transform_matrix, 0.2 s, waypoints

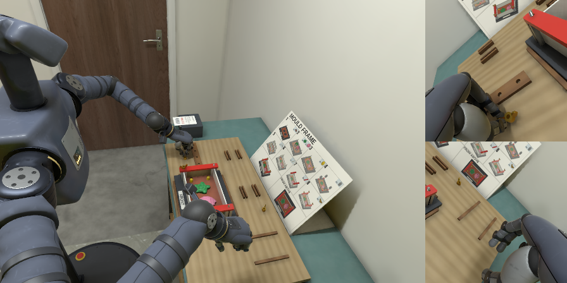R 516 -305 185, 0 0 -100, 98 20 0, 33, tips 15 23 124, 24 71 125, 6 71 126, -10 40 66, -21 39 59. L 488 242 44, 11 0 -99, -99 2 -11, 0, tips 14 -36 124, 17 -49 125, 6 -43 70, -10 -40 63, -19 -36 59. Base. Camera 328 -667 847, 23 75 -62, 97 -24 7
right matrix: -0.195 0.981 0.003 0.516 0.981 0.195 -0.003 -0.305 -0.004 0.002 -1.000 0.185; gripper: 0.033; thumb: 0.015 0.023 0.124; index: 0.024 0.071 0.125; middle: 0.006 0.071 0.126; ring: -0.010 0.040 0.066; little: -0.021 0.039 0.059
left matrix: -0.018 -0.994 0.108 0.488 -1.000 0.018 -0.001 0.242 -0.001 -0.108 -0.994 0.044; gripper: 0.000; thumb: 0.014 -0.036 0.124; index: 0.017 -0.049 0.125; middle: 0.006 -0.043 0.070; ring: -0.010 -0.040 0.063; little: -0.019 -0.036 0.059
base: 0.000 0.000 0.000

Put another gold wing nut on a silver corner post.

right matrix: -0.195 0.981 0.003 0.515 0.981 0.195 -0.003 -0.305 -0.004 0.003 -1.000 0.185; gripper: 0.034; thumb: 0.015 0.022 0.125
left matrix: -0.044 -0.993 0.106 0.490 -0.999 0.043 -0.004 0.238 -0.001 -0.106 -0.994 0.066; thumb: 0.017 -0.053 0.118; index: 0.019 -0.037 0.120
